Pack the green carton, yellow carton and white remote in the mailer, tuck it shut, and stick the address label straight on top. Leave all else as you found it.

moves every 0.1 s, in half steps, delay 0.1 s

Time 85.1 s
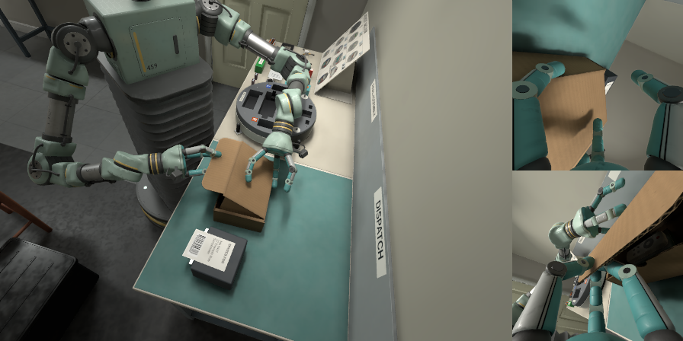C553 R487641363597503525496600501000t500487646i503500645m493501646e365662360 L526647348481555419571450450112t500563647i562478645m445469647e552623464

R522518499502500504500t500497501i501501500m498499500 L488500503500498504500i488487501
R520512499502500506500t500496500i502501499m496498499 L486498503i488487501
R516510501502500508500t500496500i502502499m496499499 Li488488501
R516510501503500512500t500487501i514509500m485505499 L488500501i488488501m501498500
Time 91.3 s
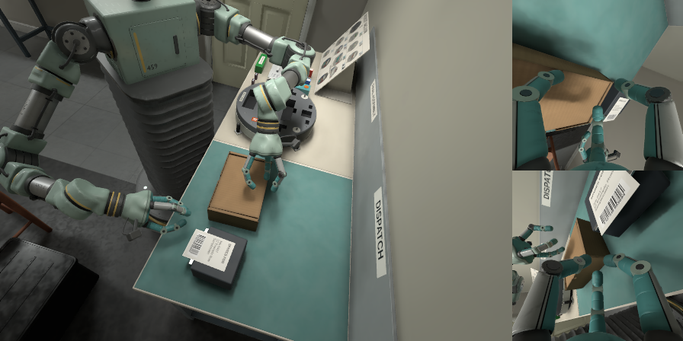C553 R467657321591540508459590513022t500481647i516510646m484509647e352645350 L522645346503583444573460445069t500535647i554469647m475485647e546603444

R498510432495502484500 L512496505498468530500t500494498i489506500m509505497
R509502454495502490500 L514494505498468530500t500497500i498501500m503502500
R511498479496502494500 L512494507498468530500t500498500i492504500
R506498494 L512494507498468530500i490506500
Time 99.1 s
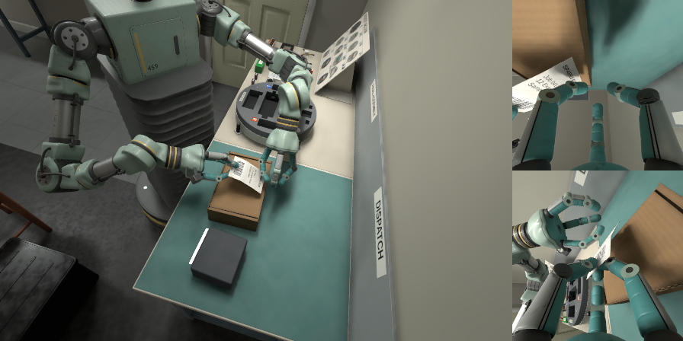C553 R499641356594531515468594507000t500492647i506503646m495504647e380653349 L529643348489579439594528520034t500525647i522487647m478488647e548617451

R490526503504502506500 L453510509
R490526503505502512500 L449510511
R488526503505502522500 L449514513
R490526503506502528500 L455514511
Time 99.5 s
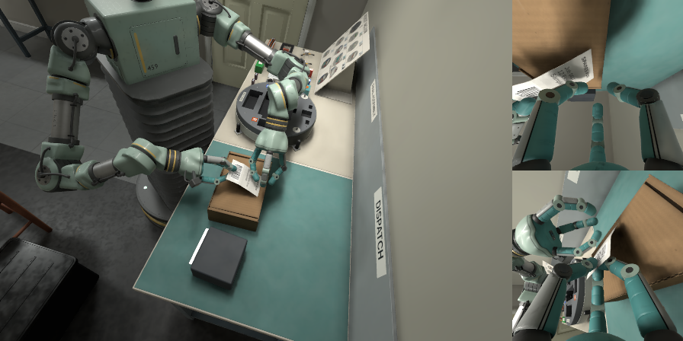C553 R498645356593534514465593509000t500492647i506503646m495504647e379654350 L521646350489579439594528520034t500525647i522487647m478488647e547619450

R494524502506500534500 L463518510
R496524502506500534500 L474518506
R498520500504500530500 L484520505
R500516502505500522500 L490518503
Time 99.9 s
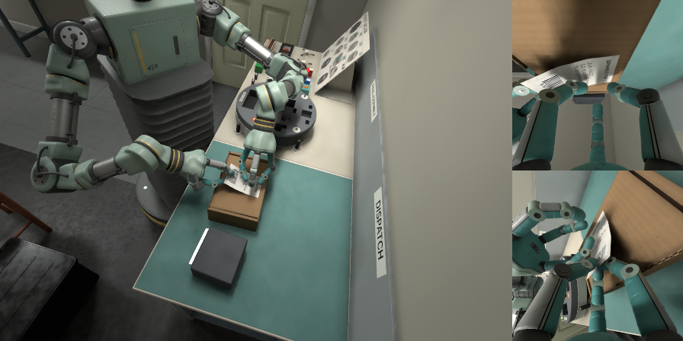C553 R496651356585550516448584513000t500492647i506503646m495504647e381649346 L514649351489579439594528520034t500525647i522487647m478488647e546622450

R500508502503500512500 L494516504
R500502504502500506500 L498514504
L500510502
L500508502
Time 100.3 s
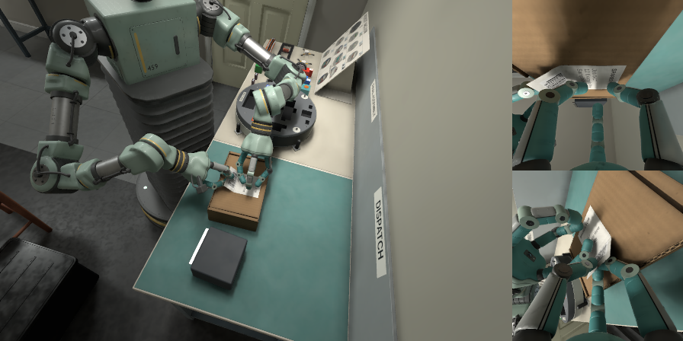C553 R496654356579558517439578515000t500492647i506503646m495504647e384646344 L513653351489579439594528520034t500525647i522487647m478488647e545625450

hold
L498504502t500501500
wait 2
R500496502t500506497i494496496m507496496 Lt500502501
Rt500499500i499500500m501500500
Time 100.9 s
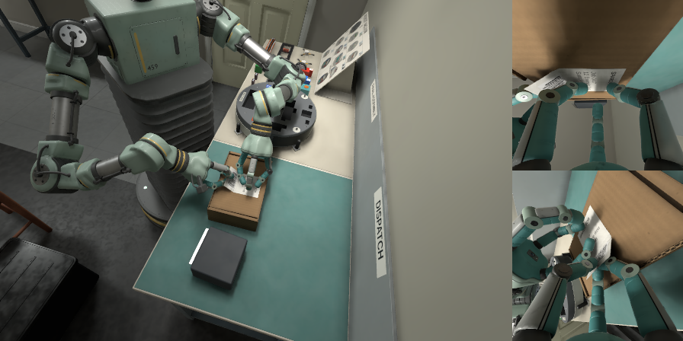C553 R496654356579559517439578515000t500492647i506503646m495504647e384646344 L513653351490578439594528520033t500524646i521487646m478488647e545625450

Rt500498500i501501500m499501500
R500496502t500497500i502501500m498501500
Rt500497499i503502499m497501499 Lt500503501
Rt500495500i506503500m494503500
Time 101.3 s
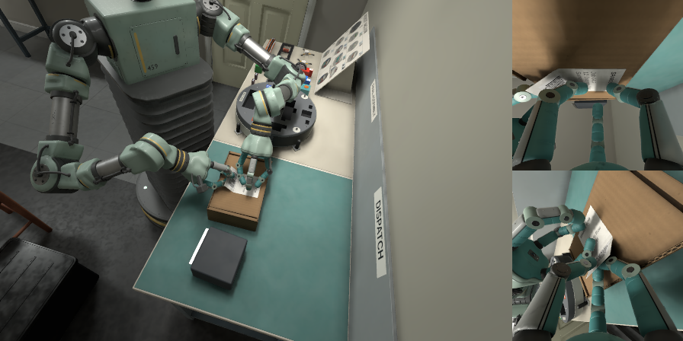C553 R496654356579559517439578515003t500489647i507504646m493505647e384646343 L513653351490578439594528520033t500524646i521487647m478488647e545625450

Rt500496500i507504501m494503500
Ri508504501m495502500
Ri508503502 Lt500504501
Ri508502502m499500500
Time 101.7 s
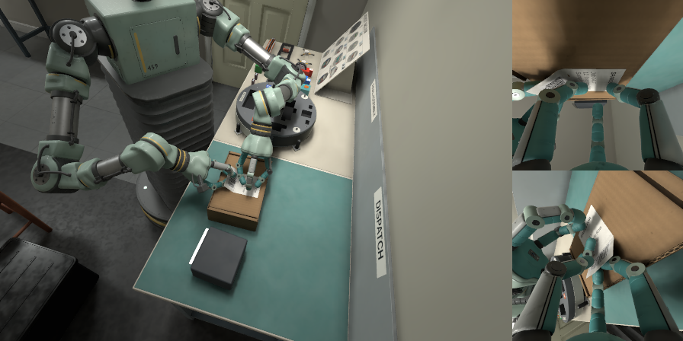C553 R496654357579559517439578515012t500485647i510507645m487508647e385646343 L513653351490578439594528520033t500524646i521487647m478488647e545625450

Ri508502502
Ri508501502 Lt500504502
R500496498i508501502
hold
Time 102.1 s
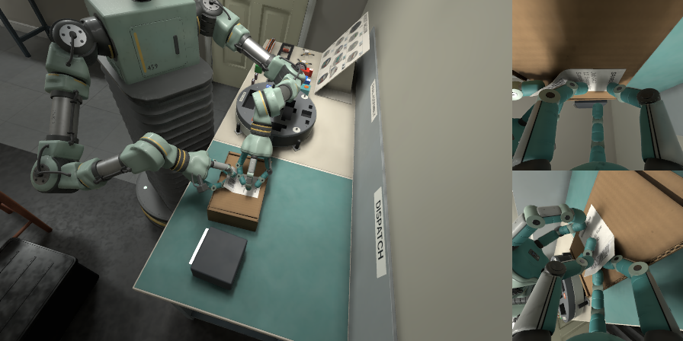C553 R496654357579559517439578515015t500484647i512508645m486508647e385646344 L513653351490578439594528520033t500524646i521487647m478488647e545625450

Ri504501502 Lt500505502
hold
Ri501501501
R498498502i499501501
R498498504
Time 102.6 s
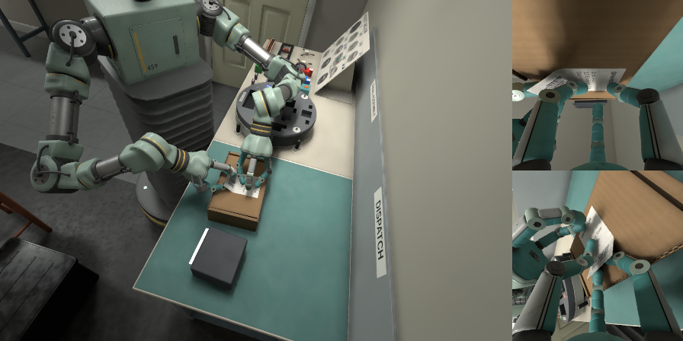C553 R496653356579559517439578515018t500484647i518508647m486508647e385645343 L513653351490578439594528520034t500524647i522487647m478488647e545625450

R496498504i498501500
R494498504i497501500
R490498503i497501499 Lt500505501
R488498505i497501499
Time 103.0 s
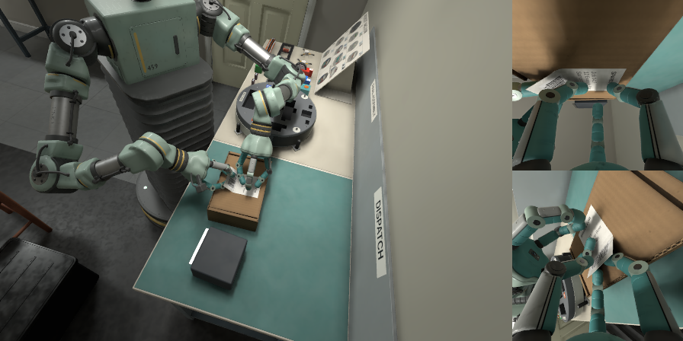C553 R495653356579559517439578515017t500484647i516508648m486508647e384645343 L513653351490578439594528520034t500524647i522487647m478488647e545625450

R486498505i498500499 Lt500506501
R484498505
R482498505i499499500
R486498505 Lt500505502
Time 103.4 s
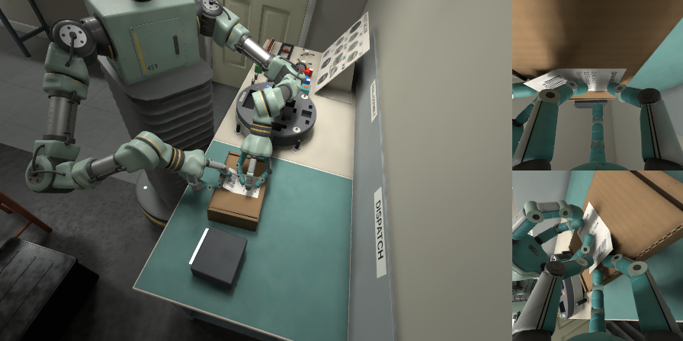C553 R493653357579559517439578515015t500484647i514507647m486508647e382645343 L513653351490578439594528520034t500525646i522487647m478488647e545625450

Ri500501500
R496498504
Lt500505502
hold
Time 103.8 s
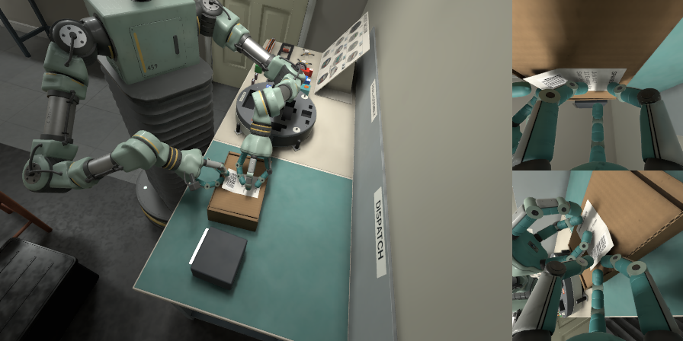C553 R491653357579559517439578515015t500484647i513506646m486508647e380645343 L513653351490578439594528520034t500525646i522487647m478488647e545625450

Ri501502501
R496498502i501503501 L500500504
R488498505 L500492504
R476496507t500493500i508507500m494503500 L494482506
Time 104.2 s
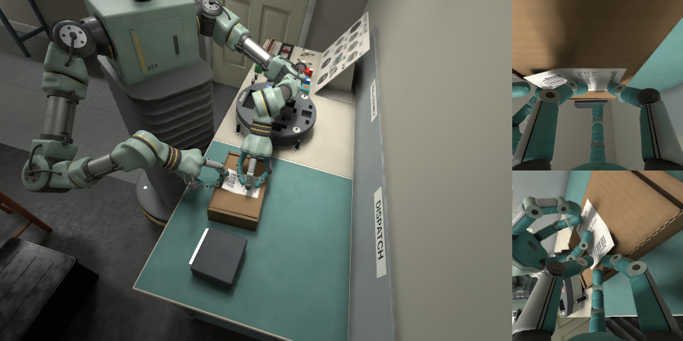C553 R491653357579559517439578515015t500484647i513507647m486508647e380645343 L513653351490578439594528520034t500525647i522487647m478488647e545625450

R462494506i509507500 L482474507
R458486496t500494500i509506500 L467472510t500499500
R465474480i507506501 L453478511t500496499
R476464467 L449492513
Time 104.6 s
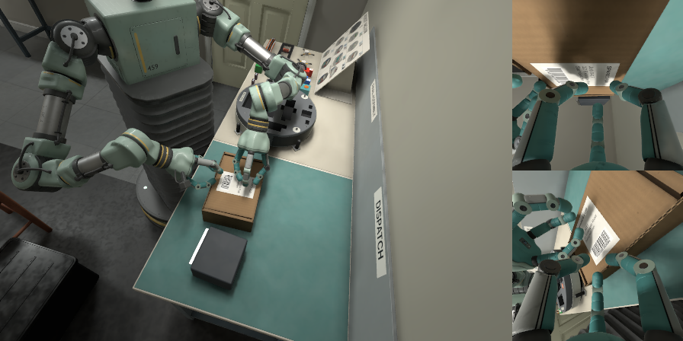C553 R485652357579559517439578515030t500478647i521512646m481511647e374645344 L509650352489579439594528520037t500529648i522487647m478488647e545623449

R482458459i501501501 L455508509t500497499
R484460457i498498500 L471520508e492510494
R486460459i497497500 L486522505
R486464465 L496518504
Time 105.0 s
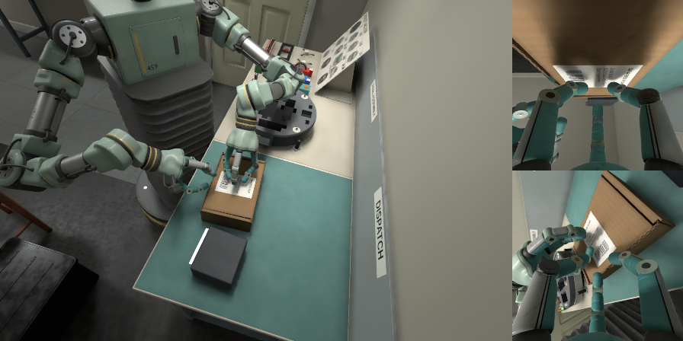C553 R481645350579559517439578515032t500477647i522514647m480511647e370639341 L502652354489579439594528520034t500525647i522487647m478488647e544624447

R489470475i498498500 L498514504
R493482486 L500510504
hold
R500496500
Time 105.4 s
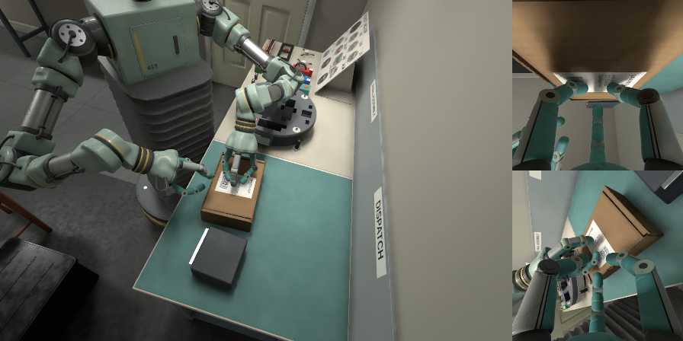C553 R479641345579559517439578515030t500477647i520512647m480511647e369635339 L502654354490578439594528520033t500524646i522487647m478488647e543625448

L498506504
hold
Lt500502501
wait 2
R498494500t500492500i507504500m493504500 L498492504t500503501
R498490496t500490500i509505500m491505500 L498480504
R497484490 L498468502
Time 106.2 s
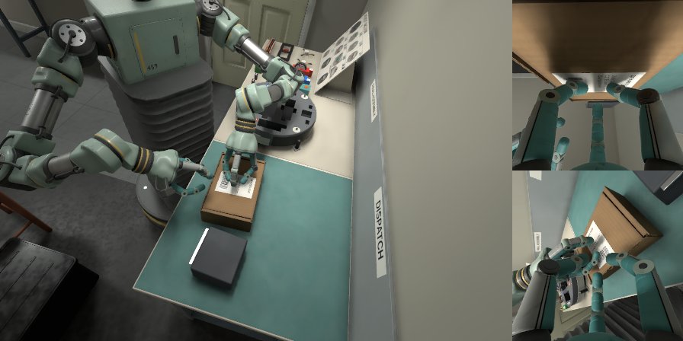C553 R479641345579559517439578515032t500475647i521512647m479512647e369635339 L502654354490578439594528520033t500524646i521487647m478488647e543625448

R497480486 L500462504t500504500i504498500m497498500
R495476482 L502452508t500511500i511494500m489494500
R495474482 L503440518t500511499i511494500m489494500
R495474482 L508432535m492495500
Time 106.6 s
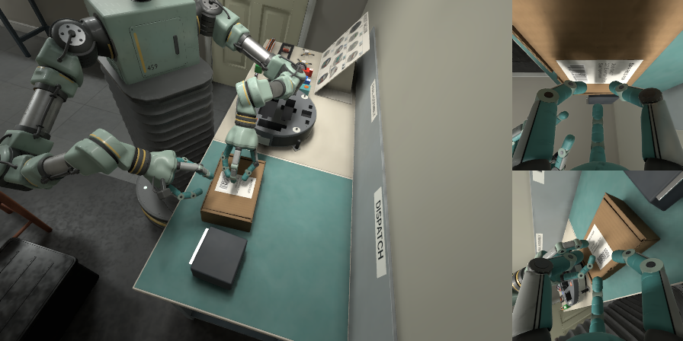C553 R479638342579559517439578515049t500467647i529516647m472516647e369633339 L502648354489579439594528520043t500531647i525485647m475486647e544622447

R495476484 L511432553
R497482488 L512434563
R498486492 L513438561
L509452549
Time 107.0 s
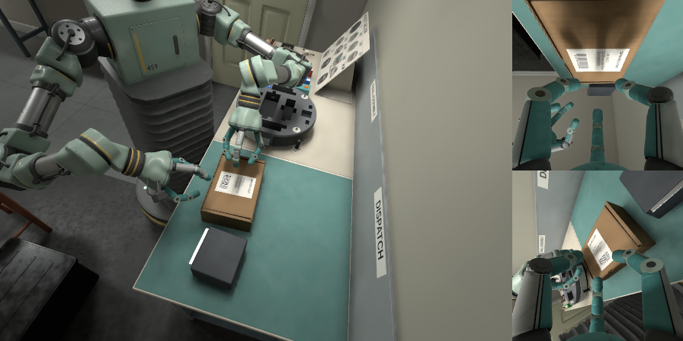C553 R478634338579559517439578515050t500467647i529516647m472516647e368630337 L504636362490578439594528520060t500538646i533481647m467481647e548614451

L506466534
L503482518
hold
hold
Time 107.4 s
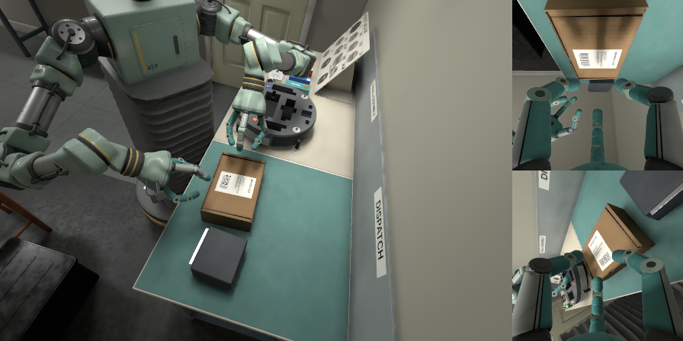C553 R478634337579559517439578515050t500467647i529516647m472516647e369630337 L505629369489579439594528520060t500538646i533481647m467481647e551610455

hold
L495512488
L490530473
L483552453
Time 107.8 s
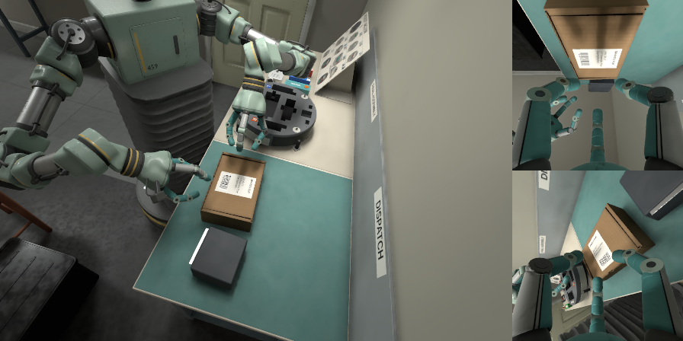C553 R478634337579559517439578515050t500467647i529516647m472516647e369630337 L505630367489579439594528520060t500538646i533481647m467481647e551610455

L479564443500498500500
L477566439
L479564445
L484554459
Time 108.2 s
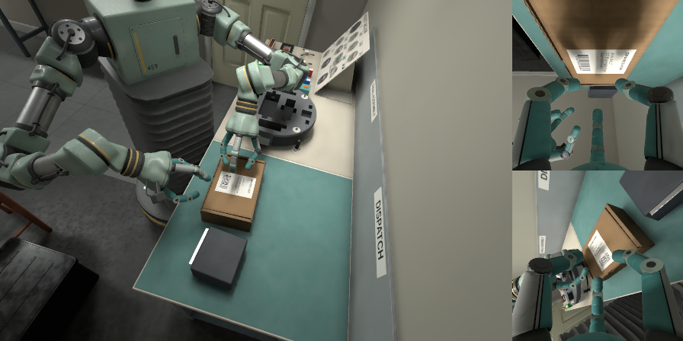C553 R478634337579559517439578515050t500467647i529516647m472516647e369630337 L501642356490579439594529521060t500538646i533481647m467481647e546617448

L490548473
R500496504 L495536488
L496528496
L498520502
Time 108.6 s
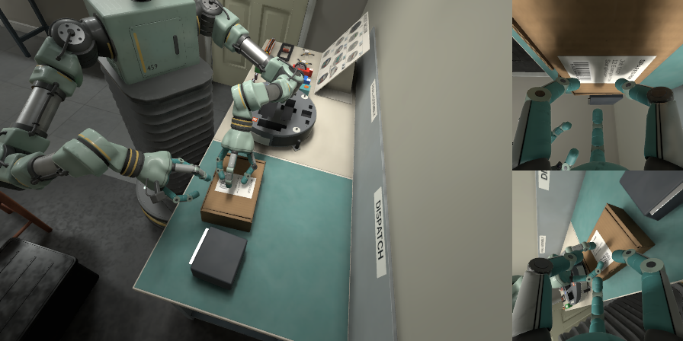C553 R478634337579559517439578515050t500467647i529516647m472516647e369630337 L499651351490579439594528521060t500538646i533481647m467481647e542623444

L498514502
L500506502
Lt500500501
hold
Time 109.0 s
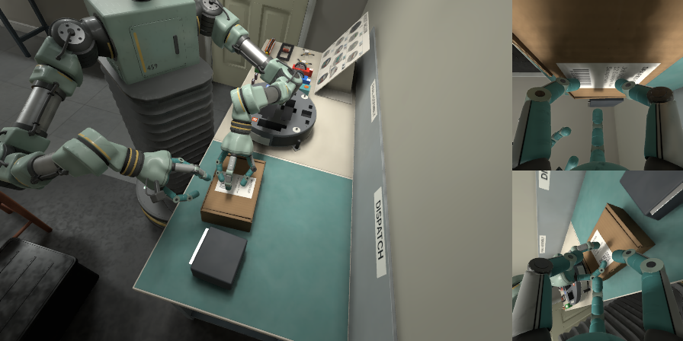C553 R478633337579559517439578515050t500467647i529516647m472516647e369630337 L499653351490578439594528521060t500537646i533481647m467481647e541625444

L500504502t500501501
hold
L500502502
L500490502t500502501
L500478502
L500466502t500502501e504476494
L500460506e506472494
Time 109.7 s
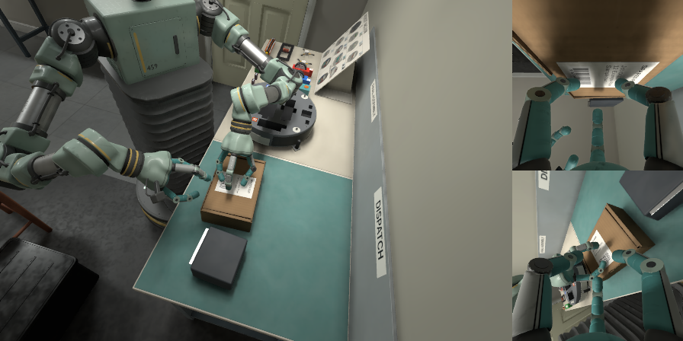C553 R478634337579559517439578515050t500467647i529516647m472516647e369630337 L499652351490579439594528521060t500538647i533481647m467481647e541625444

L499452512t500500499e508466496
L503442518t500499499
L506432534
L511432551
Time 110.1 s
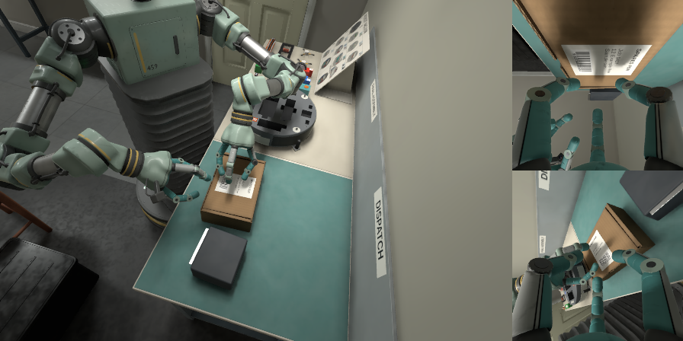C553 R478633337579559517439578515050t500467647i529516647m472516647e369630337 L499644352490579439594528521060t500538647i533481647m467481647e543618443

L512434563
L512438563
L509450549
L506466534
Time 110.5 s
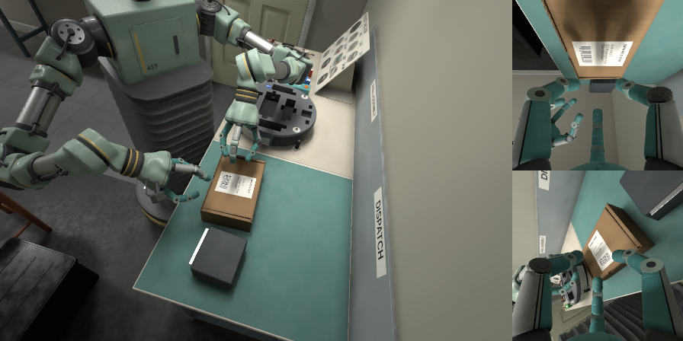C553 R478634337579559517439578515050t500467647i529516647m472516647e369630337 L501632362490578439594528521060t500538646i533481647m467481647e548611449

L503482518
hold
hold
hold
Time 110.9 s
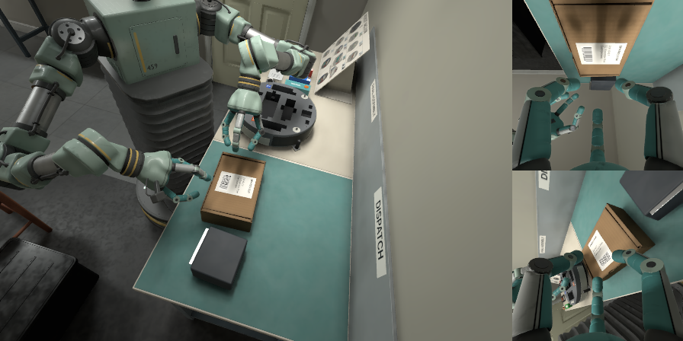C553 R478634337579559517439578515050t500467647i529516647m472516647e369630337 L502628366490579439594528521060t500538646i533481647m467481647e550608451

hold
hold
hold
hold
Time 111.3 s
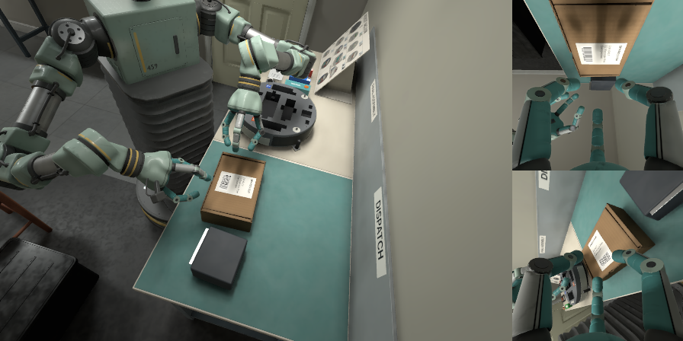C553 R478634337579559517439578515050t500467647i529516647m472516647e369630337 L502628366490579439594528521060t500538646i533481647m467481647e550608451

hold
hold
hold
hold
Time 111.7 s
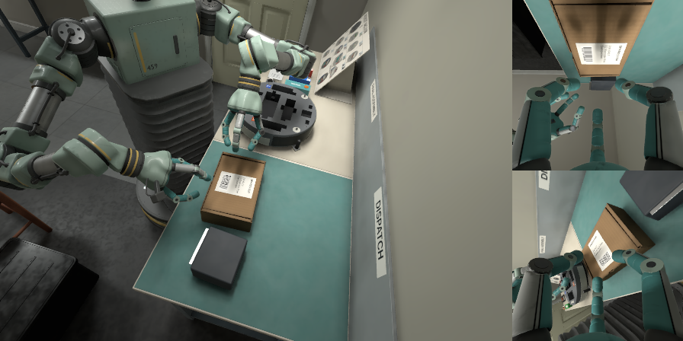C553 R478634337579559517439578515050t500467647i529516647m472516647e369630337 L502628366490579439594528521060t500538646i533481647m467481647e550608451

done
